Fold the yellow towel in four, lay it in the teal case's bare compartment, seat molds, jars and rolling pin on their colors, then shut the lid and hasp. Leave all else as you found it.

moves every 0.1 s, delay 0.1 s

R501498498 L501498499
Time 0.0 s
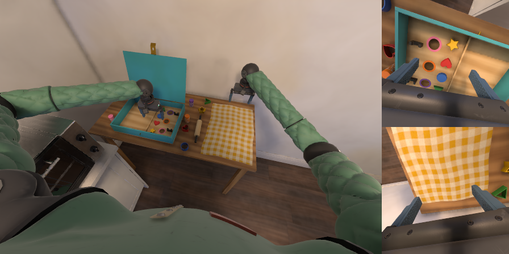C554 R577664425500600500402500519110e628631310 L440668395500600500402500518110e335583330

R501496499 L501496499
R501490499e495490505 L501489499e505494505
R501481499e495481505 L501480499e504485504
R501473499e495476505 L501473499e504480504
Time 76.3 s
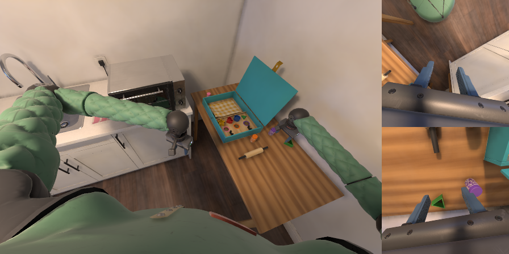C553 R649697378513599506458500591068e662635250 L485658334500600500412500547050e361592353

R546498496501503498500
R531498497
R515499498
R507498499501500499500
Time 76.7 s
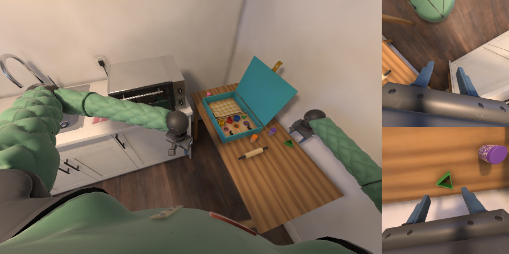C553 R668697377515599506461500592068e665630247 L485658334500600500412500547050e360592353

hold
hold
hold
hold
hold
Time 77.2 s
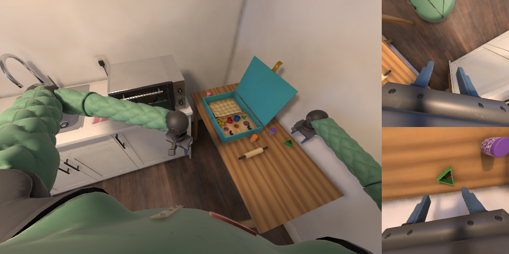C553 R671698377516598507461500592068e666630246 L485658334500600500412500547050e361592353

R497498500
R496498500
hold
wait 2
R499505499
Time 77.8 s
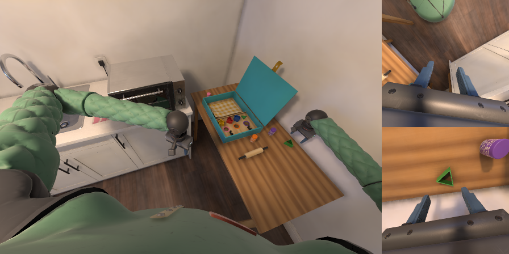C553 R670698377516598507461500592068e666630247 L485658334500600500412500547050e361592353

R499514499
R498524498
R499529498
R499531498
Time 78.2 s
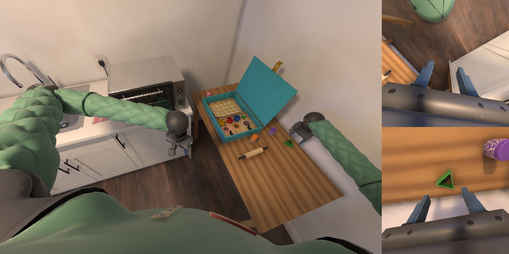C553 R670703377516598507461500592068e664632247 L485658334500600500412500547050e361592353

R499528499
R499522499
R499513499
R499505499
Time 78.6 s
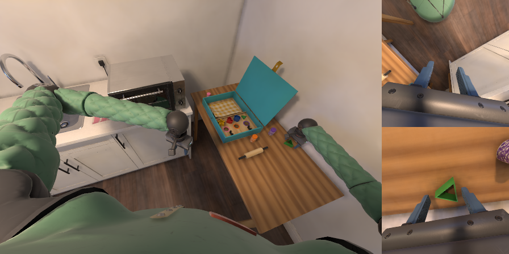C553 R670716377516599507461500592068e660637248 L485658334500600500412500547050e361592353

hold
hold
R499497499500500500472
hold
R499498500
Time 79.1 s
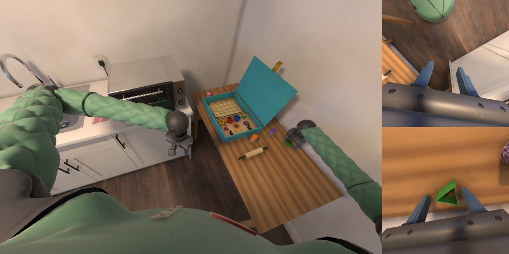C553 R670718377516599507461500592068e660637248 L485658334500600500412500547050e361592353

hold
hold
hold
hold
R499498499500500500490
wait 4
R499490499
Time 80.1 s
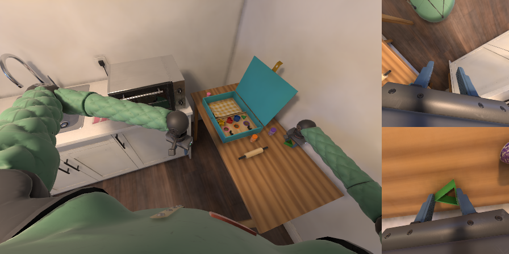C553 R670718377516599507461500592047e660637248 L485658334500600500412500547050e361592353

R499479499e505493505
R500462499
R496451499500501500500
R482451500500503500500
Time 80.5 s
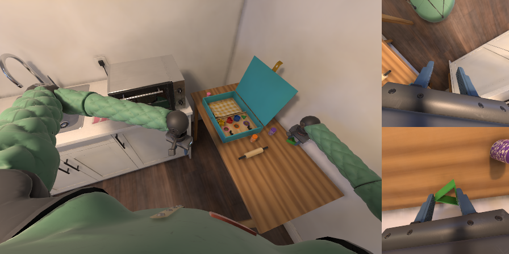C553 R670707377516598507461500592047e663634247 L485658334500600500412500547050e361592353

R465459501500505500500
R451476502500508500500
R442490503499510500500
R435498503499511500500e476523522
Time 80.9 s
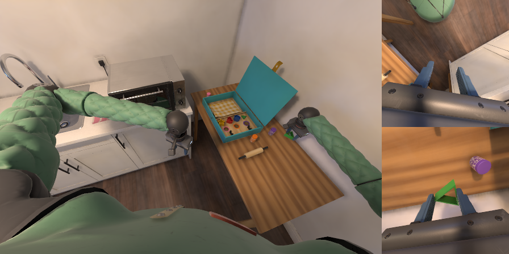C553 R655693378516598506469499595047e663633248 L485658334500600500412500547050e361592353

R436498504500510500500e475522523
R437498508500510500500e471524526
R442499514500511500500e467525533
R452499529500511500500e463521545
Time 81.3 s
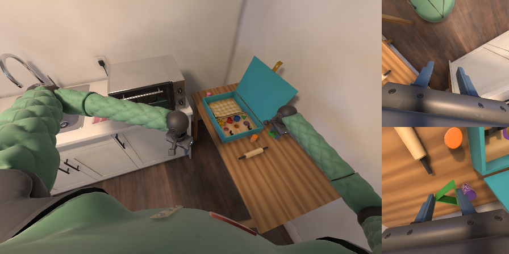C553 R629693381517598503484500599047e654642255 L485658334500600500412500547050e361592353

R463499544500511500500e460515555
R471498554500511500500e458508561
R474500557500510500500e457503562
R477499557501510500500e458497561
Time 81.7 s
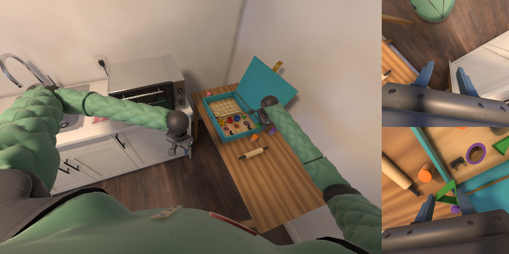C553 R614694399517599499500501600047e639648274 L485658334500600500412500547050e361592353

R477498557501510499500
R478500555501510499500
R480505550501510500500
R485514539501507500500
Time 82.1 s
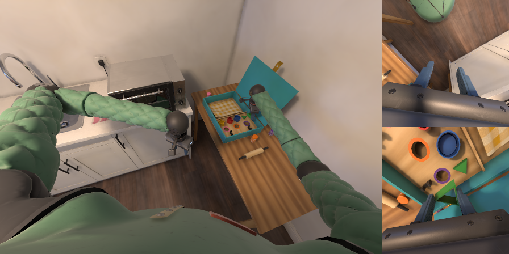C554 R605695422517598496515501599047e623646297 L485658333500600500412500547050e362592352

R491523524501504500500
R497524509
R500518501
R503509498
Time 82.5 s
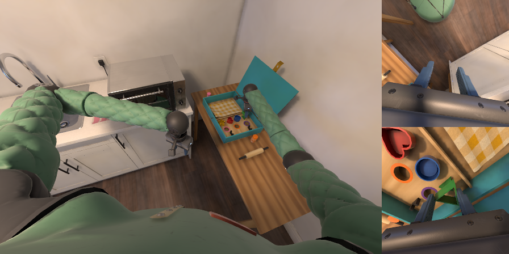C554 R602703432517598496521501598047e612645308 L485658333500600500412500547050e362592352

R502503498
hold
hold
hold
hold
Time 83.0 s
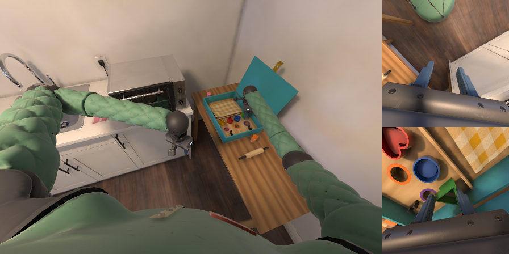C554 R602705432517599496520500598047e611645308 L485658333500600500412500547050e362592352

R502499498
hold
R502499498
hold
hold
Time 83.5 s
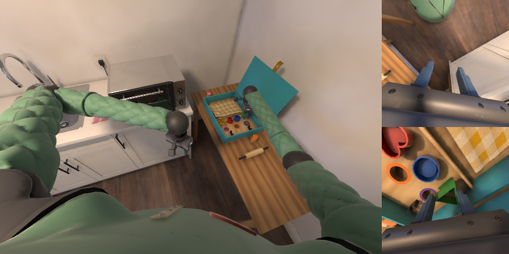C554 R602705432517599496520500598047e611645307 L485658333500600500412500547050e362592352

hold
R501500499
R501502499
R500503500
R500504500e495495509
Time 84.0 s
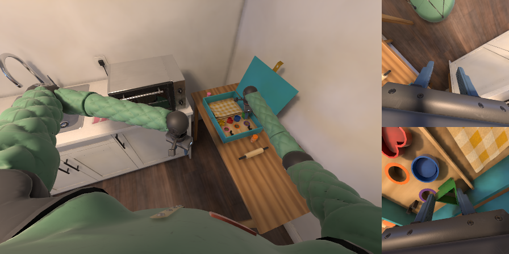C554 R602706432517599496520500598047e611645308 L485658333500600500412500547050e362592352

R500504499e495495509
R501505498
R500505499
R500505499
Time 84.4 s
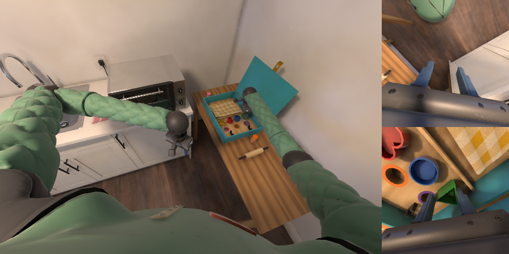C554 R602708432517599496520500598047e611645308 L485658333500600500412500547050e362592352

R501505499
R501503499
hold
hold
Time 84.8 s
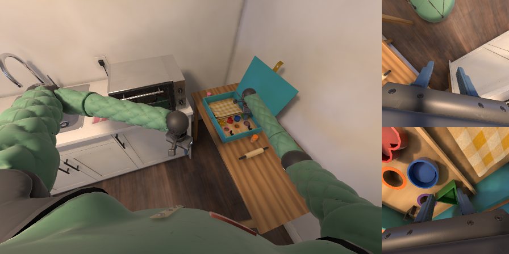C554 R602710432517599496521500598047e610645308 L485658333500600500412500547050e362592352

R501499499501500500510
R501499499500500500509
hold
hold
R501498498
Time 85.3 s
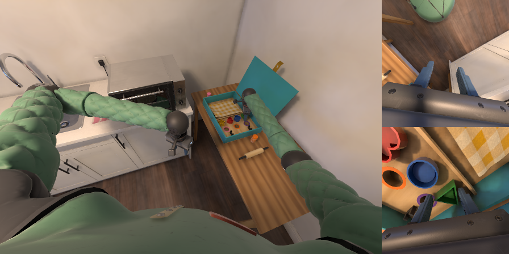C554 R602710432517599496521501598056e610645308 L485658333500600500412500547050e362592352

R500496498
R500491498
R500479499
R502470494501500500497
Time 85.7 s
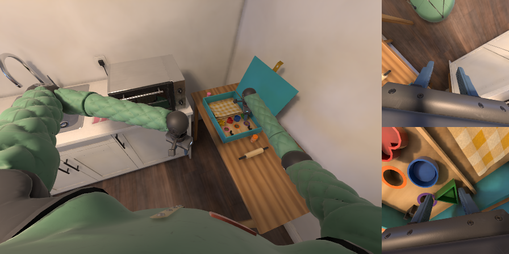C554 R602709432517599496521501598056e611645308 L485658333500600500412500547050e362592352

R503466480501503502500
R506470463501506504500e521509475
R508482448501508505496e524516461
R510493437501510506500e522521450
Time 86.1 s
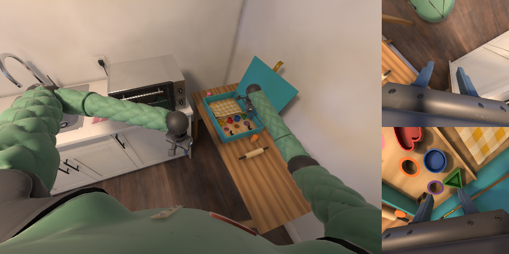C554 R603697424514599497524499597053e618647300 L485658333500600500412500547050e362592352

R509500434501510507500e518522445
R509500435502510507500e517520443
R507500441502510506500e513517449
R506499453501508505500e509512460
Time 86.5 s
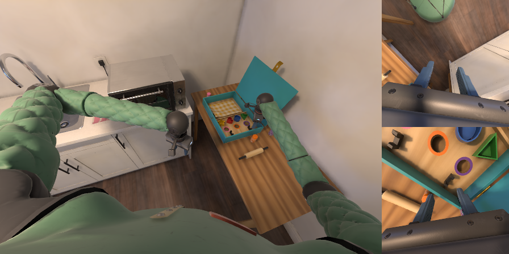C553 R606695399505600499537499593050e627657276 L485658333500600500412500547050e361592352

R504500468500505503500
R502500484500503502500
R500500494
hold
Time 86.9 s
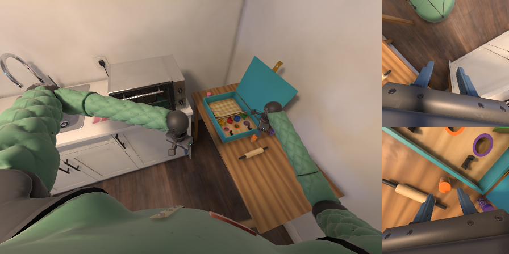C553 R608695386500600500545500589050e630660263 L485658334500600500412500547050e361592353

hold
hold
hold
hold
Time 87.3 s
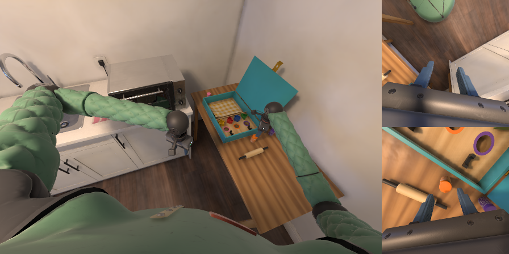C553 R608695385500600500545500589050e631660262 L485658333500600500412500547050e361592353

R499498499
hold
hold
R499499499
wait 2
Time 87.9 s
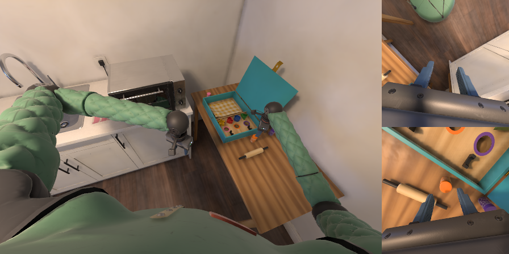C553 R608695385500600500545500589050e630660262 L485658333500600500412500547050e361592353

R500505499
R500514499
R499524499
R500529499
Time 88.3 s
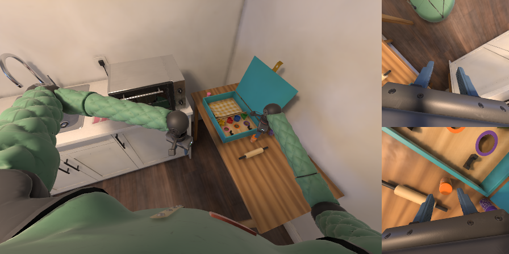C553 R608699385500600500545500589050e630661262 L485658334500600500412500547050e361592353

R500526499
R500519499
R500510500
R500503499
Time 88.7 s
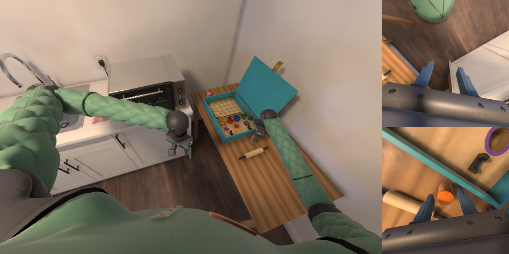C553 R608710385500600500545500589050e627663260 L485658333500600500412500547050e361592353

hold
R499499499500500500476
hold
hold
